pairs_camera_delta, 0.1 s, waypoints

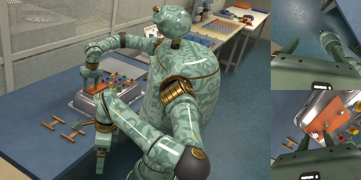R -240 -13 1425, -14 87 48, 88 -11 45, 46. L -111 219 877, -15 86 48, -1 -49 87, 110. Base. Camera 839, 15 -86 -48

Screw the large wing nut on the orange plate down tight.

R: position x=-6 y=+3 z=-31 rotation rx=+0.9 ry=-4.3 rz=-2.5 | L: position x=+0 y=+0 z=+0 rotation rx=+0.1 ry=+0.0 rz=+0.1 | base forward=+0 left=+0 turn_left=+0.0
